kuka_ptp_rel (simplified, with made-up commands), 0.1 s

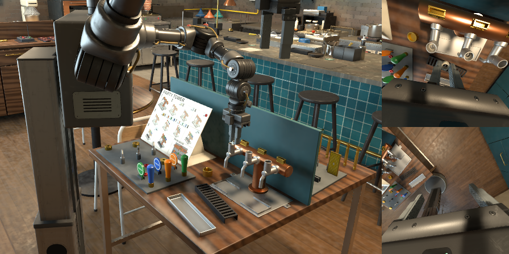R joints -21 147 45 103 -84 52 139, 436 -340 690, 0 0 -100, 0 -100 0, 110. L joints 85 28 -107 92 -71 -5 3, 524 221 233, 0 0 -100, 47 -88 0, 19. Torso joints 935. Base. Camera 140 -1113 817, 14 92 -36, 99 -15 2

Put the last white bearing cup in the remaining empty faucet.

R: PTP_REL {A1 0.00, A2 -0.07, A3 0.00, A4 0.07, A5 0.02, A6 -0.05, A7 0.04}
L: PTP_REL {A1 0.42, A2 -4.28, A3 -0.35, A4 -5.90, A5 0.01, A6 2.17, A7 -1.28}
L: GRIP(15.0)
